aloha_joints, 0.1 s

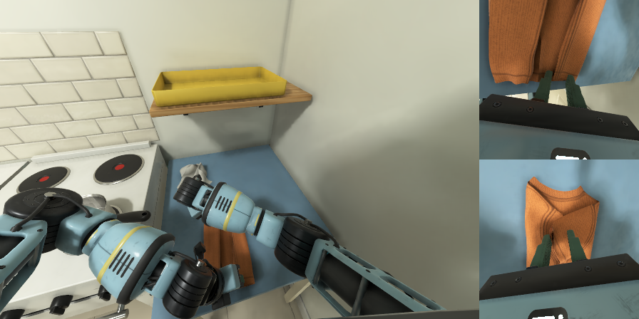R joints 71 -14 -67 61 20 -100 34, 513 71 840, 30 -24 -92, 41 -84 36, 30. L joints 92 25 -118 131 30 -59 136, 281 2 830, 20 -42 -88, 15 -88 45, 26. Torso joints 469. Base. Head -3 40. Camera 157 -4 1397, 76 -4 -65, -5 -100 0
[1.611, 0.429, -2.060, 2.282, 0.532, -1.030, 2.367, 0.24, 1.236, -0.237, -1.176, 1.064, 0.355, -1.749, 0.589, 0.27, 0.469, 0.000, 0.000, 0.000, -0.050, 0.702]

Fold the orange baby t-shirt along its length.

[1.616, 0.436, -2.057, 2.293, 0.536, -1.035, 2.366, 0.27, 1.241, -0.242, -1.173, 1.061, 0.355, -1.754, 0.588, 0.32, 0.469, 0.000, 0.000, 0.000, -0.050, 0.702]
